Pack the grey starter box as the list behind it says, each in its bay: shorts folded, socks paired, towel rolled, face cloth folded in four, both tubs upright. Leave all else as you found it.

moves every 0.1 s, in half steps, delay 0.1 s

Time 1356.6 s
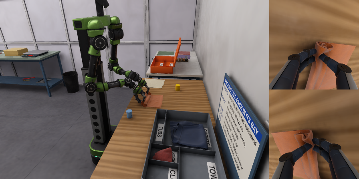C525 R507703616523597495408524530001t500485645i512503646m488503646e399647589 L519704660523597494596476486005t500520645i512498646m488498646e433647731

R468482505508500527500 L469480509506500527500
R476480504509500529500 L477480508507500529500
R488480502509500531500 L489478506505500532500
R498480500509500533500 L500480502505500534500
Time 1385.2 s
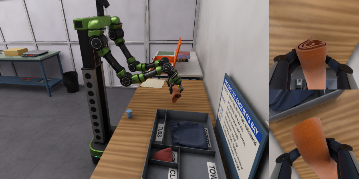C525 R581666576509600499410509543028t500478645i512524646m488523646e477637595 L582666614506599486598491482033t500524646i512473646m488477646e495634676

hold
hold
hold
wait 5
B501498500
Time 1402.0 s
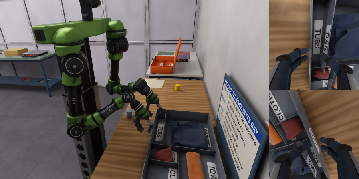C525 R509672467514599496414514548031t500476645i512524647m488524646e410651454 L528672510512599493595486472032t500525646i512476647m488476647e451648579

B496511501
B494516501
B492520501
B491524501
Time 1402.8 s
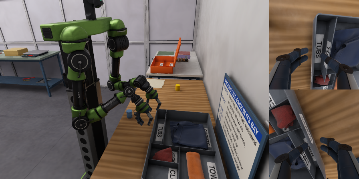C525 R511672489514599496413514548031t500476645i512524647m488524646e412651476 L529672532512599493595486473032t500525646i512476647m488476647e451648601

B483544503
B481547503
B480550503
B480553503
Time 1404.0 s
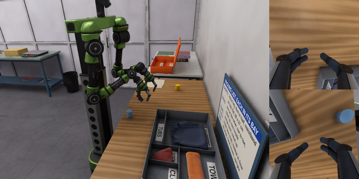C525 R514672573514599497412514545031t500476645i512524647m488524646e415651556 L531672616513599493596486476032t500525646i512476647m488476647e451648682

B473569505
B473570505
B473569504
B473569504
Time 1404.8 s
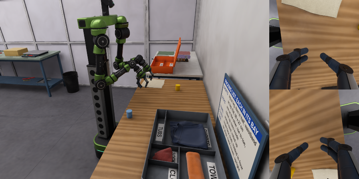C525 R514672640514599497410514542031t500476645i512524647m488524646e416651620 L530672684513599494597486479032t500525646i512476647m488476647e448648748

B475563504
B476561504
B477559504
B478557504
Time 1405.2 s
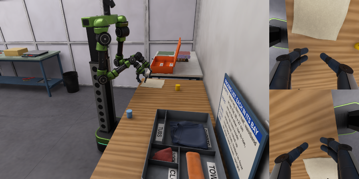C525 R514672670514599497410514541031t500476645i512524647m488524646e416651649 L529672714513599494597486480032t500525646i512476647m488476647e446648777

B479554503
B481551503
B482548503
B483544503
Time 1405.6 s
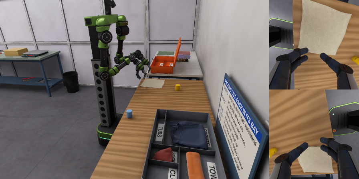C525 R513672695514599497410514540031t500476645i512524647m488524646e416651673 L528672740513599494597486481032t500525646i512476647m488476647e445648802

B484540502
B486537502
B487533502
B489529502
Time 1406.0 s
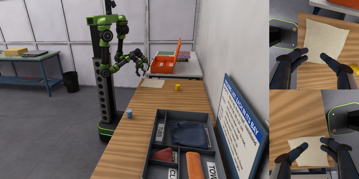C525 R513672714514599497409514540031t500476645i512524647m488524646e415651691 L527672758513599494597486481032t500525646i512476647m488476647e443648819

B490525502
B492521501
B494516501
B496511501
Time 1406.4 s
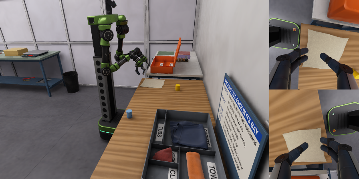C525 R512672724514599497409514539031t500476645i512524647m488524646e415651701 L527672769513599494597486482032t500525646i512476647m488476647e443648830

B497507501
hold
hold
hold
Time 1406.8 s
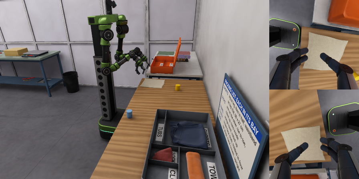C525 R512672726514599497409514539031t500476645i512524647m488524646e415651703 L527672770513599494597486482032t500525646i512476647m488476647e442648832

R498504498 L498504498
R498518500e500518500 L498518500e500518500
R498534500e500536500 L498534502e500536500
R498550500e500550500 L498550502e500550500
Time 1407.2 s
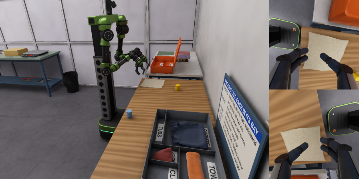C525 R512675726514599497409514539031t500476645i512524647m488524646e414653703 L526675770513599494597486482032t500525646i512476647m488476647e442651832

R500552500e500552500 L500552500e500552500
R500550500e502552500 L500548498e500552500
R498534500e502542502 L498534498e502542498
R498516500 L498516500
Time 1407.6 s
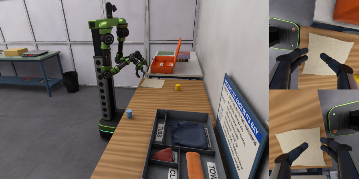C525 R512684726514599497409514539031t500476645i512524647m488524646e415662703 L527684770513599494597486482032t500525646i512476647m488476647e442660832

hold
hold
hold
hold
R497524505500498502500t500501500i500498500m500499500 L497524507505500503500t500498500i500501500m500502500
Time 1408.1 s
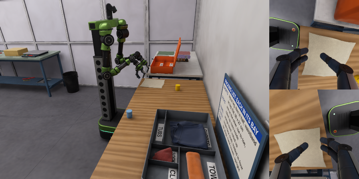C525 R512684726514599497409514539031t500476645i512524647m488524646e415663703 L527684770513599494597486482032t500525646i512476647m488476647e442661831

R495546509501496506500t500504499i500495499m500496499 L496546513509502505500t500495499i500504499m500504499
R492562511501494508500t500501500i500498499m500499500 L495562517511502506500t500498499i500502499m500502499
R492564511501494508500t500506499i500495499m500496499 L495566517513502508500t500501500i500501500m500501500
R492566511501494508500t500499501i500501501m500500501 L495566517513502508500t500502500
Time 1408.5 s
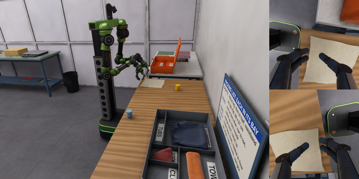C525 R511694727510600498407510537026t500478645i512520646m488522646e413663702 L526694773509600500598491480026t500522645i512479646m488479646e441660832

R494562511503494508500i500502501 L495562517511502506500
R495542509 L496542513507500505500
R497520505 L497520507504500501500
hold
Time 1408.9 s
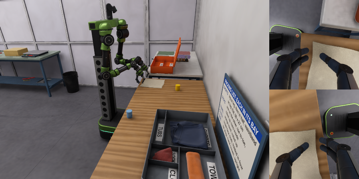C525 R510702729506600500406506534028t500477646i512522647m488522647e413663702 L525702775506600506598496479028t500523645i512478646m488478647e441660832

hold
hold
R500512500 L498510500
R500524500 L498524500
R498532500 L498532500
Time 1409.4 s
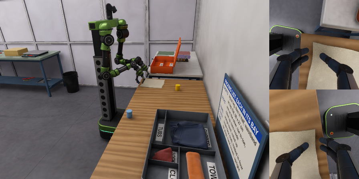C525 R511703729506600500406506534028t500477646i512522647m488522647e412663702 L525703775506600506598495479028t500523645i512478646m488478647e441660832

R498532500 L498532500
R498522500 L498522500
hold
hold
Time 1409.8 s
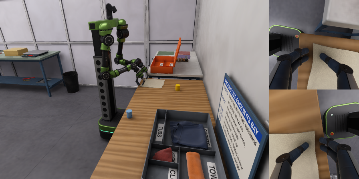C525 R510708729506600500406506534028t500477646i512522647m488522647e412663701 L525708775506600506598495479028t500523645i512478646m488478646e440660833

Lm500499500
Lt500499501
Rt500504500i500496500m500495500 L500502500t500497500i500504500m500503500
R502502498t500505500i500495500m500494500 L502502500t500496500i500505500m500504500
R504502497t500505500 L504502499t500495500
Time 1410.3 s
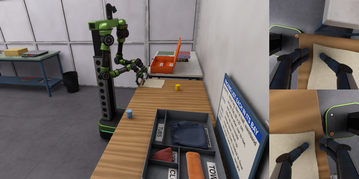C525 R510708729506600500406506534023t500479646i512520647m488519647e412663701 L525708775506600506598495479025t500522645i512480647m488480646e440660833

R506500497t500505500i500495500m500494500 L506502499t500495500i500505500m500504500
R506500497t500505500i500495500m500494500 L506500499500500498500t500496500i500505500m500504500
R506500497t500505500i500495500m500494500 L506500499t500495500i500505500
R506500497t500505500i500495500m500494500 L506500499t500495500i500505500m500504500
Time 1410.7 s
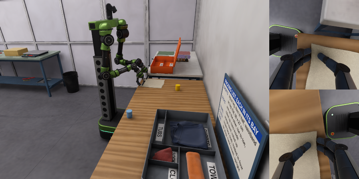C525 R512708729506600500406506534011t500485646i512514647m488512647e412663702 L526708775507600506598495479014t500517645i512486647m488484646e441660832

R506500497t500505500i500495500m500494500 L506500499500500498500i500505500m500504500
R506500497498500498500t500505500i500495500m500494500 L506500499t500495500i500505500
R506500497t500506500i500495500m500493499 L506500499500500498500t500495500i500505500m500504500
R506500497t500506500i500495500m500493499 Li500505500m500504500
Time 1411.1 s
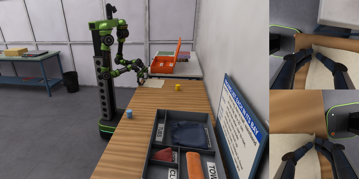C525 R513708728507600499406507534001t500490646i512509647m488507647e413663702 L528708775508600505598493479005t500511645i512490647m488488646e441660831

Rt500506500i500494500m500493499 L502500500t500495500i500506499m500504500
Rt500506499i500494499 Lt500495500i500507499m500505500
Rt500507499i500494499 Lt500495500i500507499m500505500
Rt500507497i500495498m500494497 Lt500500499i500507499m500505500
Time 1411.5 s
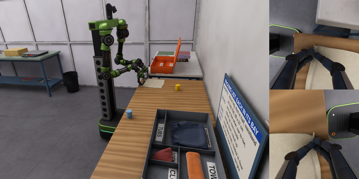C525 R513708728507600499406507534000t500493647i512504647m488504648e413663703 L528708775508600505598493479000t500509646i512493648m488491647e441660831

Rt500517491i500489494m500486493 Lt500500499i500504498m500506499
Rt500525485i500482490m500479489 Li500503498m500507499
Rt500526484i500480489m500478488 Lm500507499
Rt500523485i500482490 Lt500495498i500506498m500505498
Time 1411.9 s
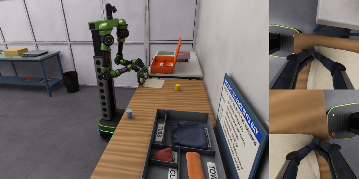C525 R513708728507600499406507534000t500498644i512502646m488501647e413663703 L528708775508600505598493479000t500510646i512495647m488494648e441660831

Rt500522486 Lt500486493i500513494m500511494
R500498500 L500500500t500477488i500519491m500518490
R502488500502500502500 L502492500500498502500t500475486i500520489m500520489
R504478497503500504500 L506480499501498504500t500477487
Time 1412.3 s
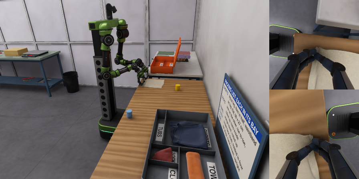C525 R514708728507600499406507534000t500498644i512502645m488501646e414663703 L528707775508600506598494480000t500506644i512499646m488496647e442661831

R508470497503502506500 L508472499501498504500
R508468497 L508468499501498504500
R504478497501502504500 L504476499t500483490m500515491
Li500516491
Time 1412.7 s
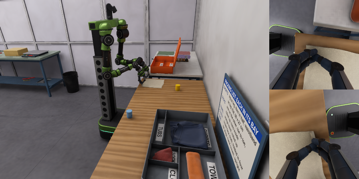C525 R515703727504600500406504535000t500499644i512502645m488500646e416664704 L530703774505600506598496481000t500502642i512501645m488500645e444661829

R500496500
Li500514492
hold
Rt500496502i500502502m500504501
Lt500485492i500513493m500513493
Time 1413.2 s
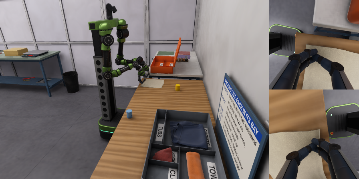C525 R515702727504600500407503535000t500499644i512502645m488500646e417664704 L530702774505600506598496481000t500502642i512501645m488500645e444661828

Ri500502501 L500500498t500491496i500507496m500508496
R498500500 L500502498t500498498i500502498m500503498
Lt500503501i500497500m500498500
Lt500504501i500498500m500498500
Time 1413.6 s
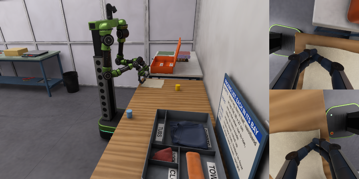C525 R515702727504600500407503535000t500496645i512504647m488503647e417664704 L530703774505600506598496481000t500504643i512499645m488499645e444662828

R500500500 Li500498501
hold
hold
Rt500499500
hold
hold
Ri500499500
Li500501500
Lt500500501m500501500
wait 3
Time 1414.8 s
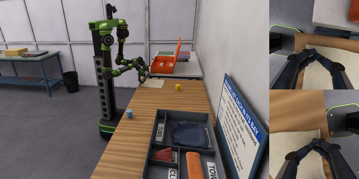C525 R515703727504600500406503535000t500495645i512503647m488503647e417664705 L530703774505600506598496481000t500506644i512497646m488497646e444662828

hold
Lt500499500i500501499
hold
Li500502499
Rt500499500m500501500 Lm500502500
hold
hold
Rm500501500
Rt500501500
Ri500500499m500500499 Lm500501499
Lt500499500
hold
Ri500499500
Rm500499500
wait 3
Rt500500499
hold
hold
Ri500499499m500499499
Rt500501499
Ri500499499m500499499
R498500500t500501500 Li500501500
R496502499t500495501i500505501m500505501 L496500501498500502500t500505500i500495500m500495500
R496504499t500486501i500514501m500514501 L494504499t500513501i500486501m500486501
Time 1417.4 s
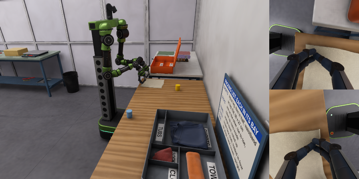C525 R515703727504600500406503535000t500495644i512503646m488504646e417664704 L530703774505600506598496481000t500506644i512496646m488496646e444662828

R496506499498500500500t500481501i500518501m500518501 L492506499496502501500t500516501i500483500m500483500
R496506499i500515500m500515500 L490506498496502501500t500513501i500485501m500485501
R496506499498498500500 L490504498496502501500i500491500m500491500
R496506499 L491504497496502501500
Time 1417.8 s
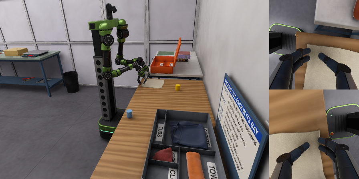C525 R514704727503600499406503535026t500477645i512520646m488521647e416664704 L528704774504600504598497480025t500522646i512480647m488480647e443661829

R496504499 L491506497496502501500
R496506499t500501500 L492506499496500501500
R498510500t500501500 L494510501
R498514500 L496514501498500500500
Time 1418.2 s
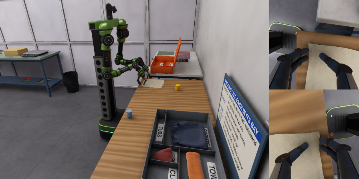C525 R514705727503600499406503534028t500477645i512522646m488522647e416663704 L527705773504600501598497480028t500523646i512478647m488478647e441661830

R498514500500498500500 L498516500
R498514500 L498516500
R498516500 L500514500
R498516500 L500514500
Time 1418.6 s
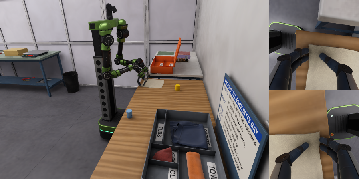C525 R514708727503600499406503534028t500477645i512522646m488522647e415663704 L527708773503600501598497479028t500523646i512478647m488478647e441661830

hold
L498508500t500501500
hold
R498506500500500502500
hold
Rt500500501i500501501m500500501 Lt500501501i500499500
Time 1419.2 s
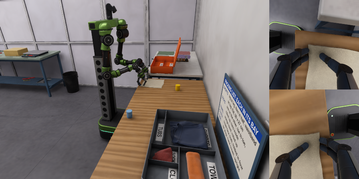C525 R514708727504600499406504534028t500477645i512522646m488522646e415663704 L527708773504600501598496479027t500523645i512479646m488478646e441661830

R500506500t500504501i500496501m500496501 Lt500497500i500505500m500504500
R502506500m500496500 L502508500
R504508497t500505500i500495500m500495500 L504508499t500496500
R506508497t500506500i500494500m500494500 L506506499t500496500i500505500m500504500
R506508497t500506500i500494500m500495500 L506506499i500505500m500504500
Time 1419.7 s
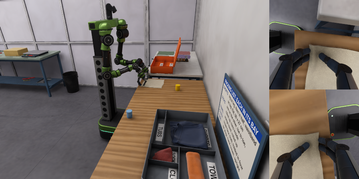C525 R515708727504600499406504534021t500480646i512518647m488518647e416663704 L528708773504600500598496479021t500520645i512483646m488481646e441661830

R504508497t500505500i500494500m500494500 L506506499t500497500
R504508497t500499500i500494500m500494500 L504506499t500497501i500505500m500504500
R504508497i500494500m500494500 L504506499i500505500m500504500
R504506497i500494499m500494499 L506506499t500498501
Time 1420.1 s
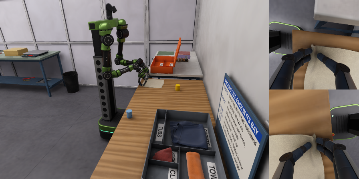C525 R516708726504600499406504534010t500485645i512511647m488512647e417664705 L529708773504600501598496479011t500515645i512488646m488485646e442661829

R506506497i500494500m500494500 L506506499t500497501i500505500m500504500
R508506497i500494500m500494500 L506506499t500497501i500505500m500504500
Ri500495500m500495500 Lt500497501i500505500m500504500
Ri500494500m500494500 Lt500497501i500506500m500504501
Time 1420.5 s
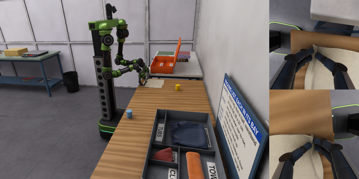C525 R517708726503600499406503534004t500485645i512505647m488506647e418664705 L530708773504600501598496479003t500511645i512492647m488489646e443661828

Rt500501500i500497499m500497499 Lt500496500i500507499m500505500
Rt500511496i500491495m500491495 Lt500501500i500508499m500505500
Rt500520491i500484491m500484491 Li500503498m500507499
Rt500524488i500481489m500481489 Lm500507499
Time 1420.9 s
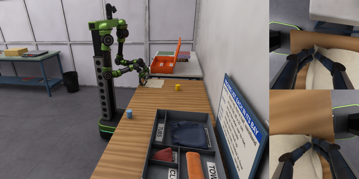C525 R517708726503600499406503534000t500485644i512502646m488503646e418664705 L530708773504600501598496479001t500511646i512494648m488492648e443661828

R498504498498500500500 L500508500m500507499
Lt500494498i500508497m500506497
Lt500484493i500516493m500513493
Lt500476487i500522489m500519489
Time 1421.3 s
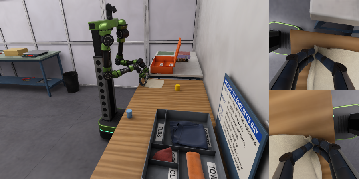C525 R517709726504600498406504534000t500487643i512502646m488502646e418664705 L530708773504600501598496479000t500511645i512495647m488494647e443661828

Lt500476487i500521489m500520489
hold
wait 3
R502496498502502502500 L500498500502500502500
R504486497 L504488497505498503500
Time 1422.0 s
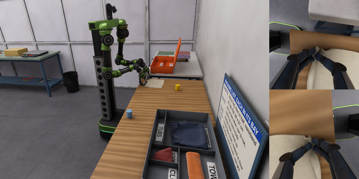C525 R517709726503600498406504534000t500487643i512502646m488502646e418664705 L530708773504600501598496479000t500510644i512496646m488496646e443661828

R510472496505502503500 L510474496507498505500m500518490
R514462496505502505500t500521490 L517460493507498505500
R523454492505502509500 L525454492505498509500
R531452489506502511500 L533452489506496511500
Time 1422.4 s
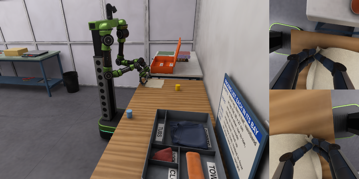C525 R519704725501600501406500535000t500487643i512502646m488502646e422664707 L533704772501600504598500480000t500510644i512497646m488496646e448663824

R539452488506500513500 L541454488506496515500
R542456485504500515500 L545456487506498515500
R546460485504500515500 L548460484504498515500
R548466484505500517500 L550466484504498515500
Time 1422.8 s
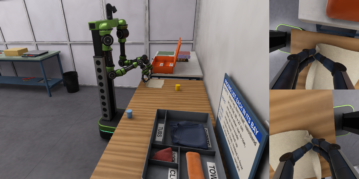C525 R526696723492600505407491535000t500488643i512502646m488502646e435664710 L540696770492599508598509482000t500509644i512497646m488496646e461664814

R550472482507500517500i500482490 L554472483505496517500
R552478482507500517500 L556478483505496517500
R556482481506500515500 L558482483503496518500
R558488481506500515500 L558486481503496518500
